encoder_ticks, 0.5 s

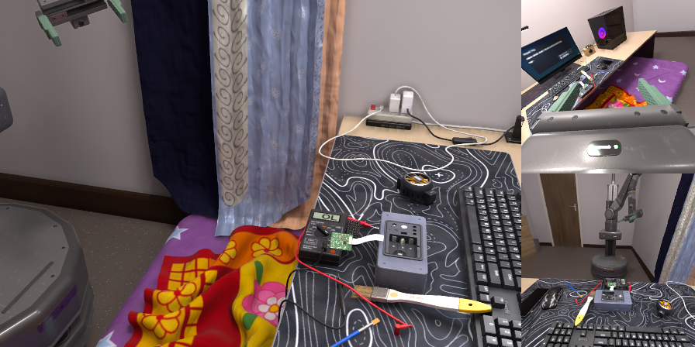R joints -62 40 131 -74 77 3, 381 125 787, 73 -63 -26, -68 -70 -20, 110. Torso joints 258. Camera 922 -655 1021, -25 82 -51, 96 28 -1
1339,2502,3535,1201,2924,2079,110,258

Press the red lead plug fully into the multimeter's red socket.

1542,2507,3455,1120,2819,2161,110,258
